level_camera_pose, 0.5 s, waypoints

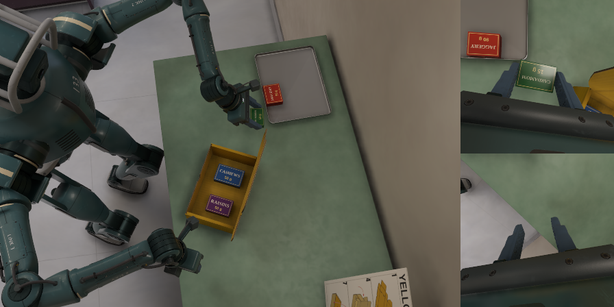R -132 1250 186, 16 99 -5, 94 -17 -30, 45. L 58 1304 639, 59 81 0, -1 0 -100, 59. Base. Camera 2215, -2 93 37, 100 2 0
R467813296516599495594483470045 L515826410559581500499500400059 B500500500

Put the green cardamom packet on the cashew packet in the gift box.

L493825369556581482469499405054
